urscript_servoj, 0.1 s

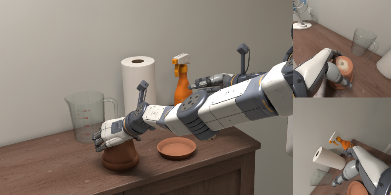R joints -39 46 8 126 148 52 0, 401 -389 988, 97 10 -20, 5 -97 -25, 96, tips 15 -12 123, 21 106 124, 4 106 125, -13 107 122, -28 104 102. L joints 57 -18 -78 26 16 -25 105, 587 -193 878, 17 -64 -75, -97 -25 0, 96, tips 15 10 124, 21 -103 125, 4 -104 125, -12 -104 122, -28 -103 103. Torso joints 641. Camera 58 988 1534, 32 -87 -38, -94 -32 -5
servoj([-0.6836, 0.8084, 0.1415, 2.2075, 2.5833, 0.9144, -0.0063]) # right
rq_move(0) # right
set_thumb([0.015, -0.012, 0.123]) # right
set_index([0.021, 0.106, 0.124]) # right
set_middle([0.004, 0.106, 0.125]) # right
set_ring([-0.013, 0.107, 0.122]) # right
set_little([-0.028, 0.104, 0.102]) # right
servoj([0.9927, -0.3174, -1.3675, 0.4526, 0.2827, -0.4324, 1.8332]) # left
rq_move(0) # left
set_thumb([0.015, 0.010, 0.124]) # left
set_index([0.021, -0.103, 0.125]) # left
set_middle([0.004, -0.104, 0.125]) # left
set_ring([-0.012, -0.104, 0.122]) # left
set_little([-0.028, -0.103, 0.103]) # left
set_torso([0.641])

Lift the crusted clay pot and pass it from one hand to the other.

rq_move(14) # left
set_thumb([0.015, 0.005, 0.124]) # left
set_index([0.021, -0.096, 0.125]) # left
set_middle([0.004, -0.099, 0.125]) # left
set_ring([-0.013, -0.099, 0.122]) # left
set_little([-0.028, -0.100, 0.105]) # left
